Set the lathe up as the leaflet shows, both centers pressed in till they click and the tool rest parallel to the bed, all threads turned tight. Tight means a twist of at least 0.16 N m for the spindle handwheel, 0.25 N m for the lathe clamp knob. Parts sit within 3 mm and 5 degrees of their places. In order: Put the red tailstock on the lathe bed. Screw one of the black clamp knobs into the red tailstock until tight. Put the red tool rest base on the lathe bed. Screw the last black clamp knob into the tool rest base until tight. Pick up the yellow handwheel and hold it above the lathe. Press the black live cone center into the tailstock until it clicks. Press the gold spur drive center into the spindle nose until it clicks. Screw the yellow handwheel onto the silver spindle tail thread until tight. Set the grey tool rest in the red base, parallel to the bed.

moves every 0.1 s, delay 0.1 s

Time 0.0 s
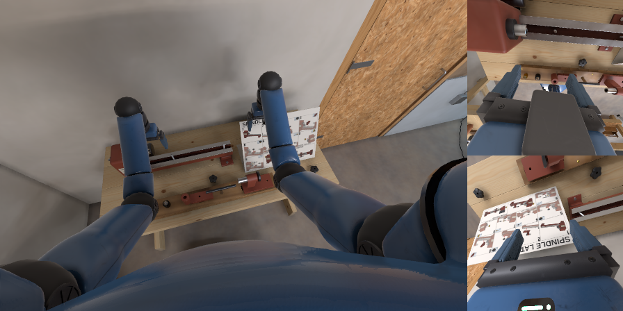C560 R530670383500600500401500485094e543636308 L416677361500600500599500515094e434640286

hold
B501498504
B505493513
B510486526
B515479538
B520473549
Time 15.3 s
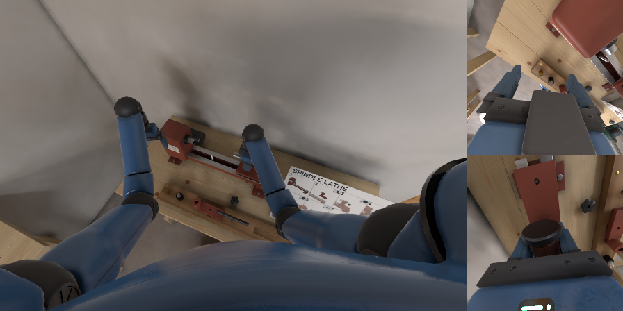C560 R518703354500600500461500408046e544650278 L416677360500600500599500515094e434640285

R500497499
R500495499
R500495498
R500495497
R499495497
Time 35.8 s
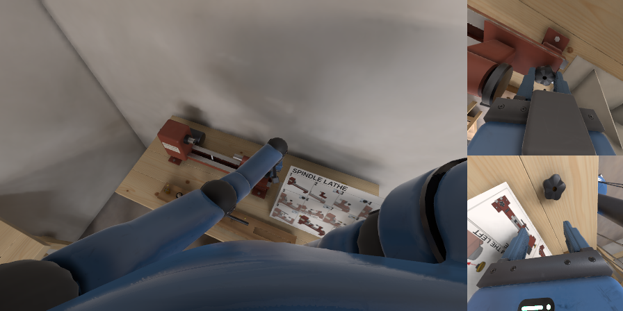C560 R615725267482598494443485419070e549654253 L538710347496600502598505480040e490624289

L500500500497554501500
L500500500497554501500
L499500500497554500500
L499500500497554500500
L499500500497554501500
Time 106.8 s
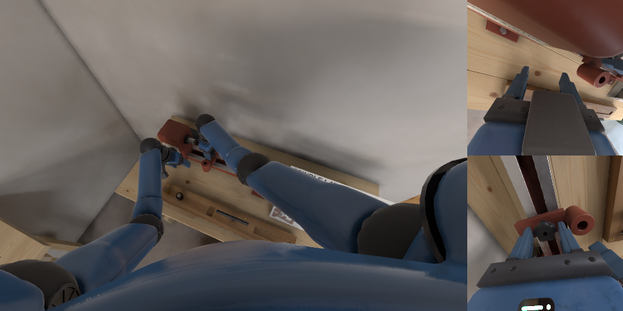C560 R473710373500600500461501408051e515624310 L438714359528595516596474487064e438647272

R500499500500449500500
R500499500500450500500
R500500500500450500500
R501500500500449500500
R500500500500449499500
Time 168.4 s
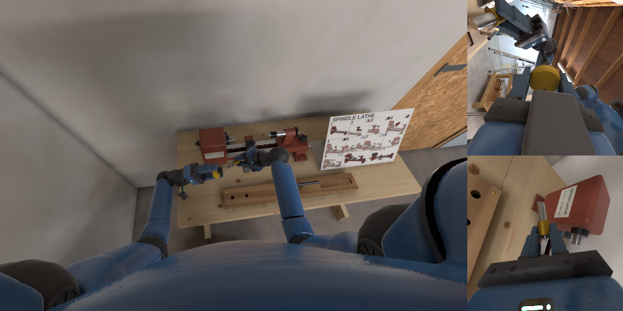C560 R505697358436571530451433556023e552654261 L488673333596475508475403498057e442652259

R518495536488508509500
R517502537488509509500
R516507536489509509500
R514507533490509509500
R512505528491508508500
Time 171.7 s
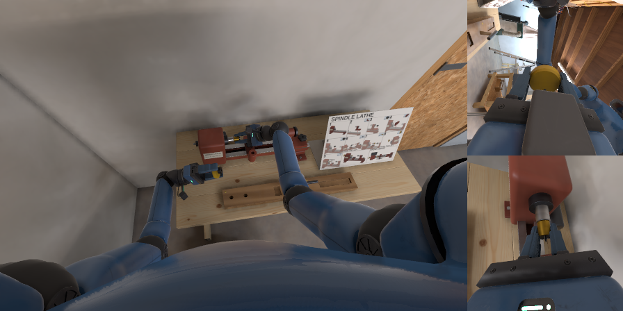C560 R503697387426562525488450586023e549645294 L487673333597475508475403498057e441652258

R493499498
R498498498
R501497499
R501497499
hold
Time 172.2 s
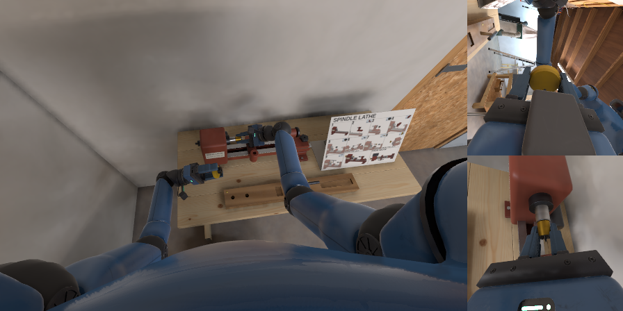C560 R506697387426562525488450586023e552645293 L488673333596475508475403498057e443652258

hold
hold
hold
hold
R502497499500499500527
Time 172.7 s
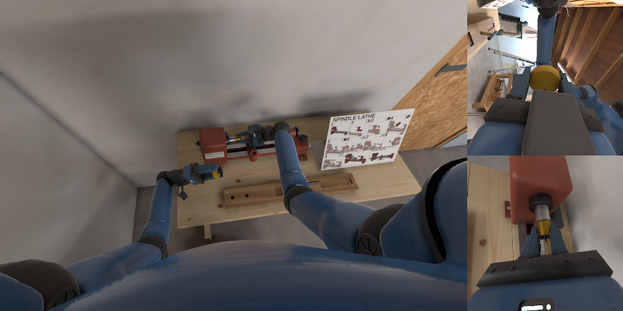C560 R505697387425562525487450586023e551645293 L488673333596475508475403498057e443652258

hold
hold
hold
hold
hold
R501500499 L499499501
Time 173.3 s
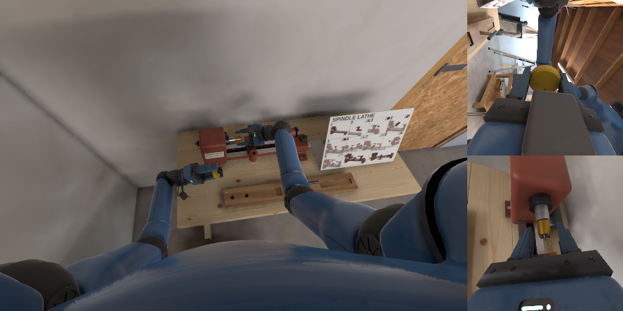C560 R505697387425562525487450585050e551645294 L488673333596475508475403498057e442652259

R504497499 L496498506498501500500
R508494497 L492496512494501501500
R514491493500500498500 L485491520490502502500
R521489489500500496500 L479488527487502503500
R527489485499501492500 L475486530485502503500
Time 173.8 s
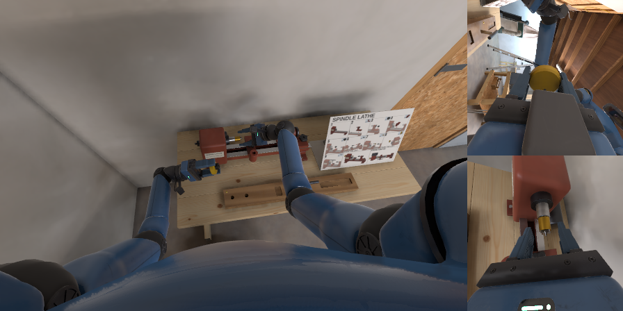C560 R509694385426563525486450585050e553646291 L484671339597477508476403507057e441651263

R531490480499502489500 L475486528485502503500
R533490477499505487500 L481489520489501502500
R534491476499506485500 L488492512493501501500
R535490475499507484500 L494496505
R534488475499509485500 L499498501499500501500
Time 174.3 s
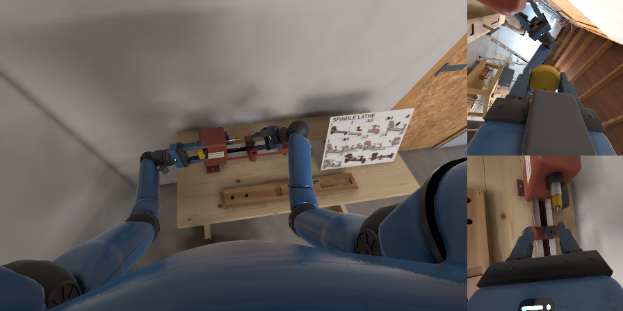C560 R526689375443577528482455587050e554651279 L473665351598483509481406529057e436646274

R531488477499509487500
R526488480499508490500
R519491486499507493500 L500500500
R512494491499505495500
hold
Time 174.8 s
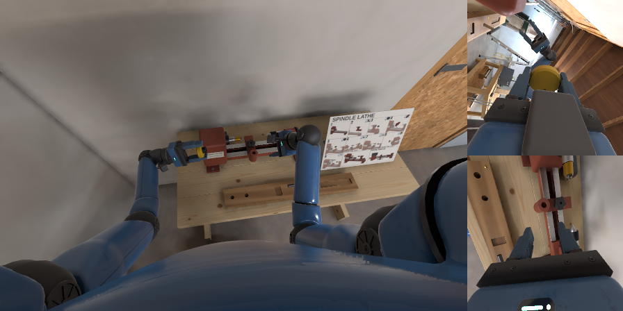C560 R542682364465587534486459590050e554653267 L472665352598484509482406530057e435646274

R501499499
hold
hold
R500500500
R500503500e500503500 L500502500e500503500
R500508500e500508500 L500508500e500508500
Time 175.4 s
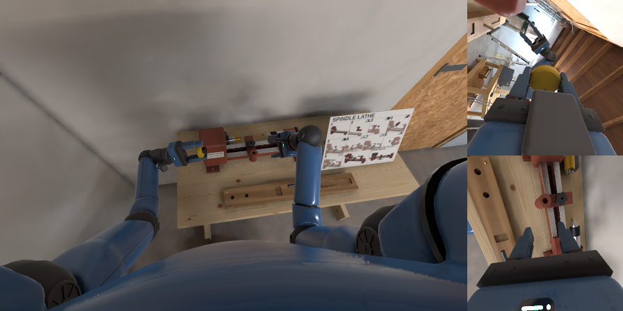C560 R543682362468588534487460591050e554653266 L472665352598484510482406530057e435646274

R500513500e500514500 L500514500e500514500
R500518500e500519500 L500518500e500518500
R500523500e500521499 L500522500e500520501
R500526500e500521498 L500525500e499520502
R500523499e500521499 L500523500e500520501
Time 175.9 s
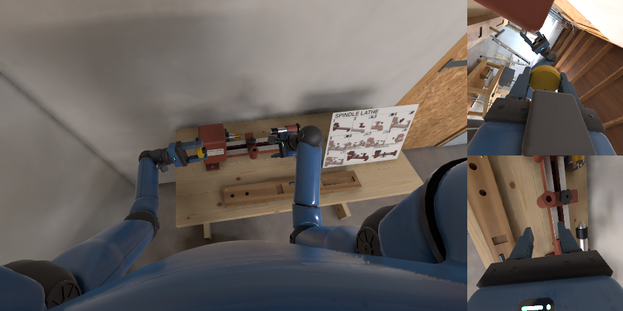C560 R543683363468588534487460591050e554653266 L472666352598484509482406530057e435646275

R500520499e500521499 L500520500e500521500
R500519500e500521500 L500519500e500521499
R500520500e500521500 L500520499e500521499
R500520500e500520500 L500520499e500521500
R500521500e500520499 L500520500e500520500
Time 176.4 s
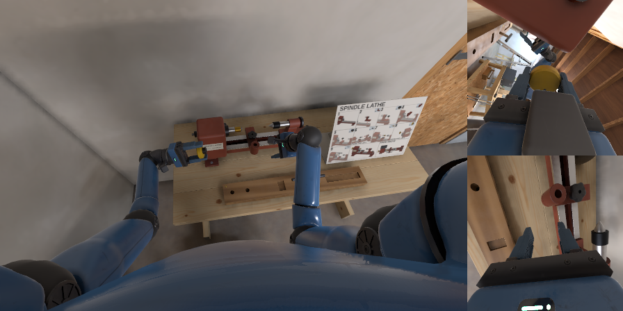C560 R543683363468588534487460591050e554653266 L472667352598484509482406530057e435646275

R500521499e500520499 L500520500e500520501
R500519499e500520500 L500519500e500520500
R500518500e500520500 L500518500e500520499
R500519500e500520500 L500519500e500520500
R500520500e500520500 L500520500e500520500
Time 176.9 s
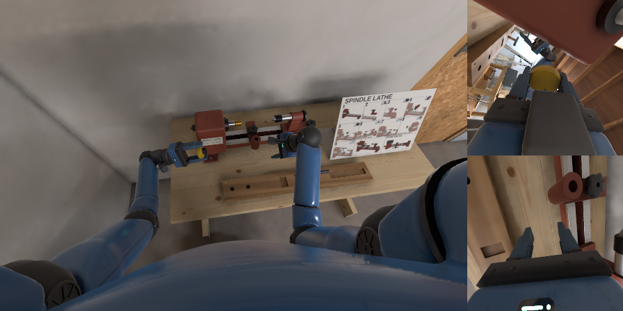C560 R543684362468588534487460591050e554653266 L472667352598484509482406530057e435646275

R500519500e500520500 L500520500e500521499
R500519500e500521500 L500519499e500521499
R500519500e500521500 L500519499e500521499
R500516499e500520501 L500516500e501521498
R500510499e500516501 L500510500e501518497
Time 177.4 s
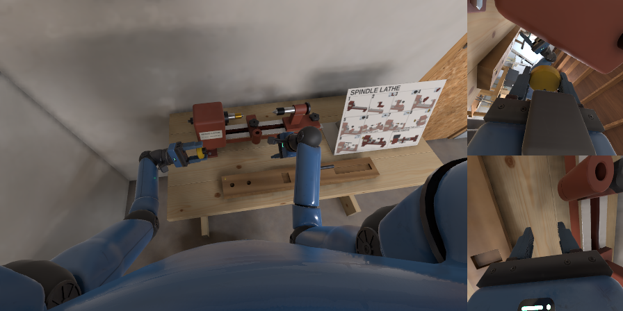C560 R543683363468588534487460591050e554653266 L472667352598484509482406530057e435646275

R500504500e500508501 L501504500e501509498
hold
L500500499
hold
hold
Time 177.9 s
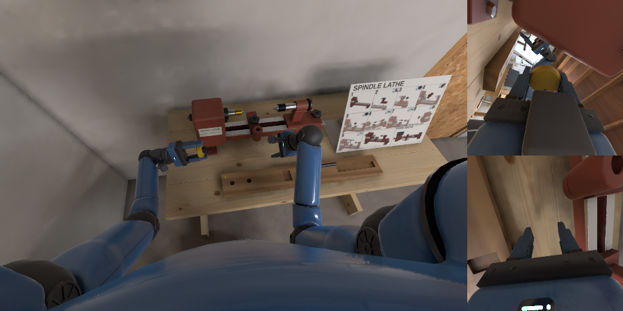C560 R543682363468588534487460591050e554653267 L472665352598484510482406530057e435646274

L494498500499499501500
L487494501497499503500
L477491503495498506500
L469489507493497507500
L464490515490497506500
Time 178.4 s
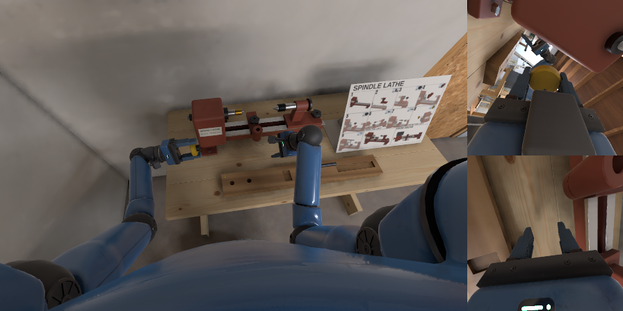C560 R543682362468588534487460591050e554653266 L465662353599491513487407535057e434646273

L462490523487498505500
L463490530485499502500
L465489534483500500500
L469485533483501499500
L473481528485501498500
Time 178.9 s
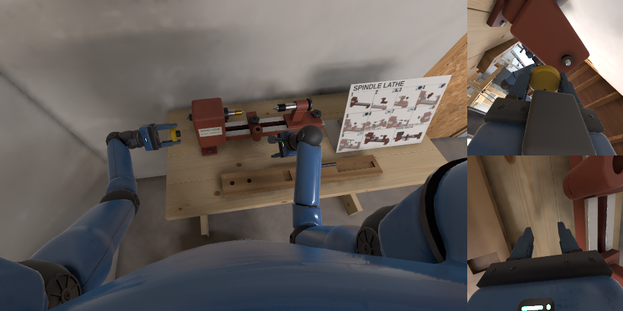C560 R543682362468588534487460591050e554653266 L445656367599499516490420559057e422636287

L483482520488501498500
L493485513491500499500
L501491507495500500500
L505496503498500500500
L505499501
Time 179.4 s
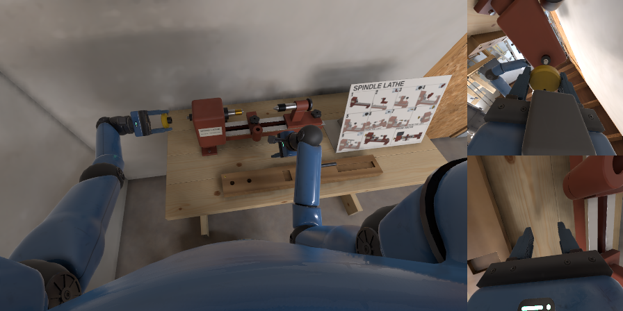C560 R543682362468588534487460591050e554653266 L439649376599500515489432572057e414622300

L502500500
R500500500
hold
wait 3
L513499502
L525499503
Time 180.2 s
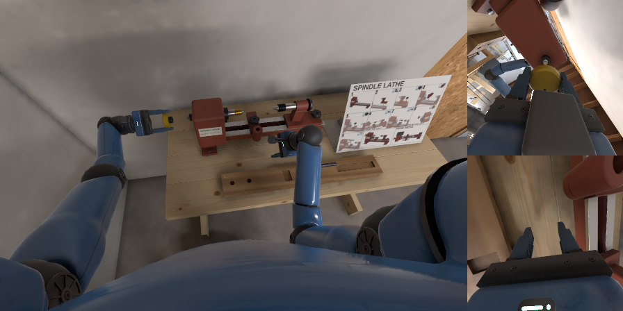C560 R543682363468588534487460591050e554653266 L440649376599500515489432572057e415622300

L530499504
L528499504
L520499503
L511499501
L507499501
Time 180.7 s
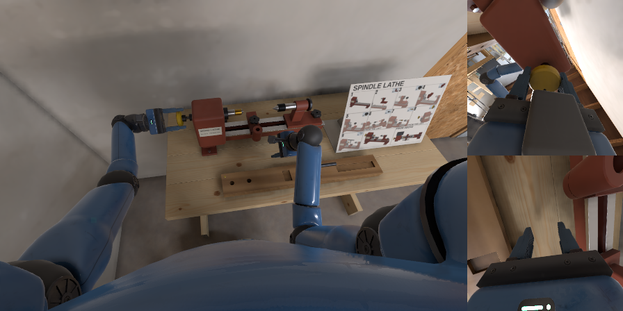C560 R543682363468588534487460591050e554653266 L453649378599500515489432572057e423628297

L506500501
hold
L503500500
hold
hold
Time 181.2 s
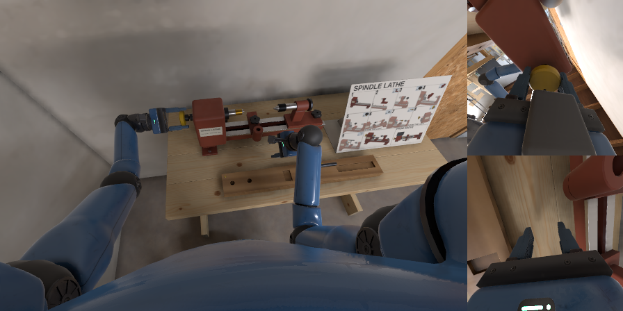C560 R543682363468588534487460591050e554653267 L455649378599500515489432572057e424629297

L503500500522500503500
L503500500544500506500
L502500500552500507500
L502500500553500507500
L502500500553500507500
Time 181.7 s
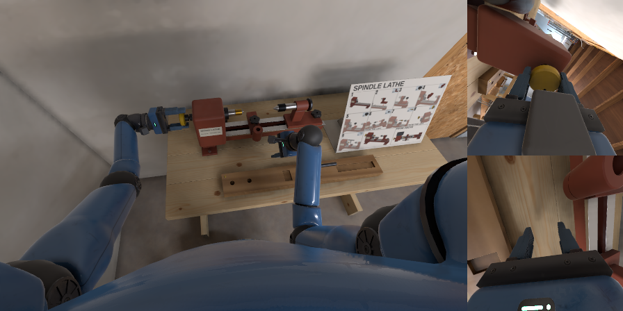C560 R543682363468588534487460591050e554653267 L455649379599500514497402519057e424628298

L502500500553500507500
L502500500553500507500
L501500500553500507500
L501500500553500507500
L501500500553500507500
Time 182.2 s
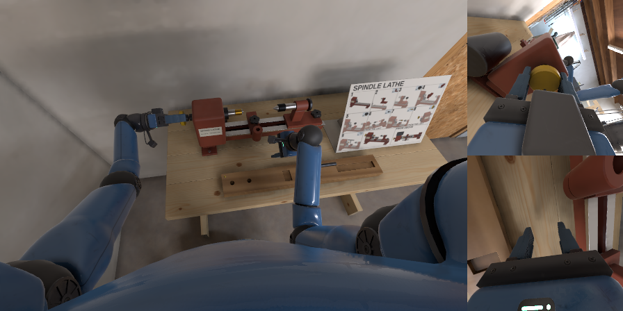C560 R543682363468588534487460591050e554653267 L455649379599500514510431429057e424628298

L501500500553500507500
L501500500553500507500
L501500500553500507500
L501500500553500507500
L501500500553500507500
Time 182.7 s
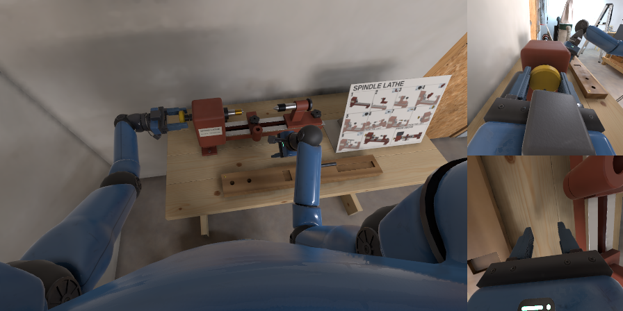C560 R543682363468588534487460591050e554653267 L455649378599500515514524404057e424629297

L501500500553500507500
L501500500553500507500
L501500500549500506500
L501500500531500504500
hold
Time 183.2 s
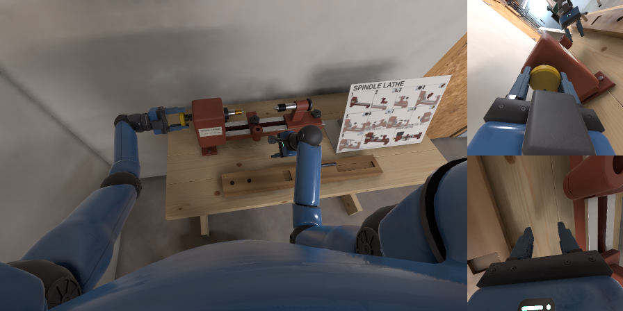C560 R543682363468588534487460591050e554653267 L455649378599500515506592462057e424629297

L501500500502501500500
hold
hold
L501500500500500500511
hold
hold
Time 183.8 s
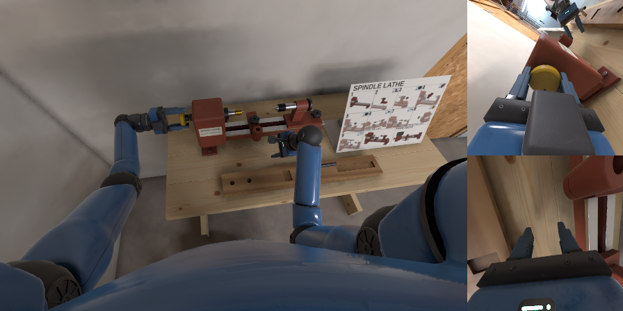C560 R543682363468588534487460591050e554653267 L455649378599500515505594466057e424629297

hold
hold
hold
L499500500497500499500
L499500500478500496500
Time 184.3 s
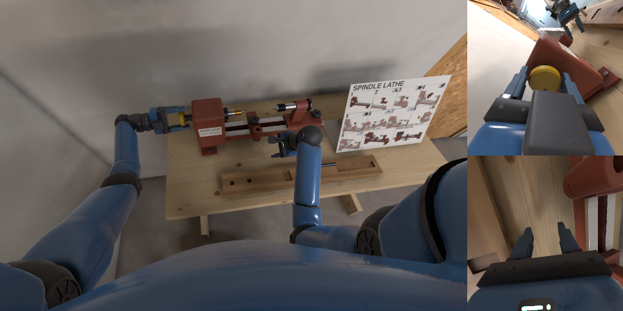C560 R543682363468588534487460591050e554653266 L455649378599500515505594466068e424629297

L500500500459501494500
L500500500450501493500
L500499500448500493500
L499499499447500493500
L499500499448500493500
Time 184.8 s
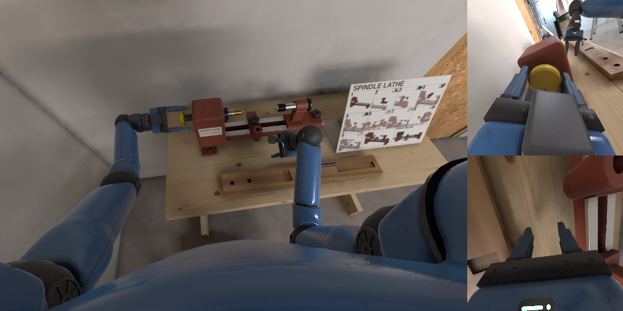C560 R543682362468588534487460591050e554653266 L455649378599500514513547413068e424628297

L500500500448500493500
L500500500448500492500
L500499500448500492500
L500499500448500493500
L500500499448501493500
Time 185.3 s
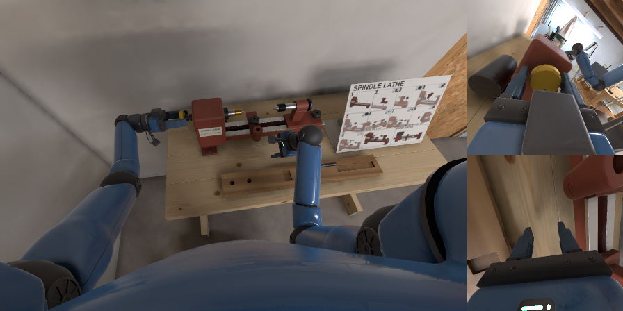C560 R543682363468588534487460591050e554653266 L455649378599500515513451414068e424629297

L500500499448501492500
L500499500448500493500
L500500500448500493500
L500500500448500493500
L500499500448500492500
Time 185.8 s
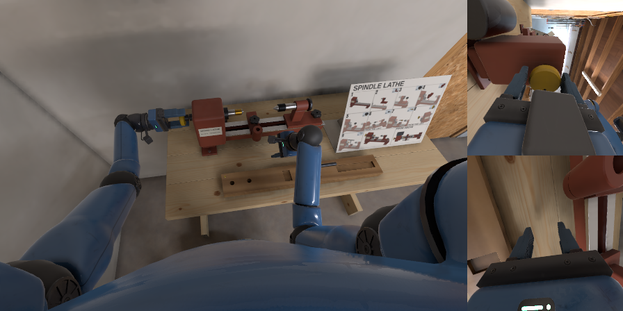C560 R543682363468588534487460591050e554653266 L455649378599500514501400494068e424628297

L500499500448500492500
L500500499448500493500
L500500500447500493500
L500500500448500493500
L500499500448500492500
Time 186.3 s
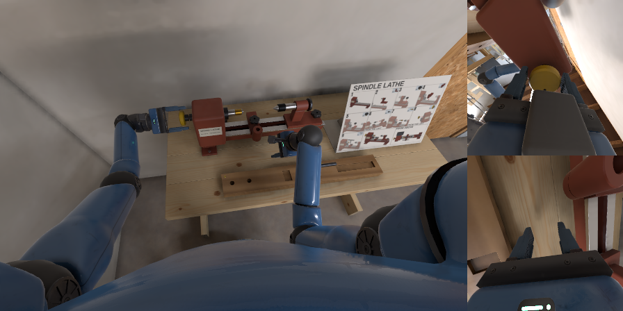C560 R543682363468588534487460591050e554653266 L455649378599500514488441580068e424628297

L500499499448500492500
L500500499448500493500
L500500500448500493500
L500500500448500492500
L501500500451500493500
